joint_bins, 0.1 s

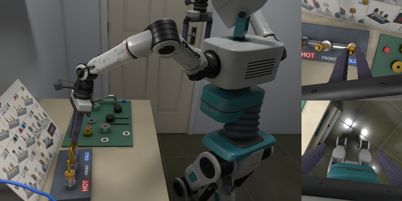R joints 133 6 -86 90 -47 98 -92, 302 40 362, 0 0 -100, 0 -100 0, 128. L joints 37 132 -78 100 109 -49 55, 135 717 112, 2 24 -97, 100 -9 0, 18. Torso joints 332. Base. Camera -692 910 685, 76 -48 -45, -51 -86 6

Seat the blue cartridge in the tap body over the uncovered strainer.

128 128 128 128 128 128 128 255 130 130 129 128 130 125 123 35 128 128 128 128
